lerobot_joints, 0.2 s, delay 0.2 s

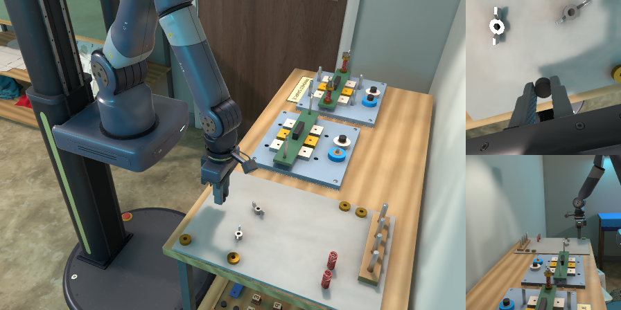R joints 18 39 111 -1 30 -16, 392 -110 845, 0 -1 -100, -2 -100 1, 21. Torso joints 516. Base. Camera 697 -754 1531, -31 72 -62, 92 40 1
{"j1.pos": 18.0, "j2.pos": 38.7, "j3.pos": 111.0, "j4.pos": -1.2, "j5.pos": 30.0, "j6.pos": -15.9, "grip.pos": 19, "t1.pos": 515.6, "forward.pos": 0.0, "left.pos": 0.0, "turn_left.pos": 0.0}

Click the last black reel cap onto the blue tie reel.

{"j1.pos": 3.5, "j2.pos": 40.9, "j3.pos": 102.9, "j4.pos": -0.4, "j5.pos": 36.2, "j6.pos": -2.1, "grip.pos": 0, "t1.pos": 515.6, "forward.pos": 0.0, "left.pos": 0.0, "turn_left.pos": 0.0}
